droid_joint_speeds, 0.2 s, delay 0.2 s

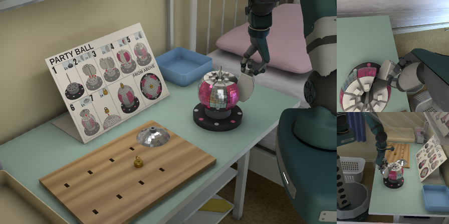R joints 80 34 105 41 103, 177 -495 201, 60 -4 -80, -80 4 -60, 0, tips 18 49 119, 17 71 108, 6 44 75. Torso joints 691. Base. Camera 351 735 833, 5 -84 -55, -100 -5 -1

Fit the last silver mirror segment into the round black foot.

[-0.08, 0.06, -0.02, -0.06, 0.08, 1.00, 0.000, 0.000, 0.000, 0.000, 0.000, 0.000, 0.000, 0.000, 0.000, 0.000, 0.000, 0.000, 0.00]
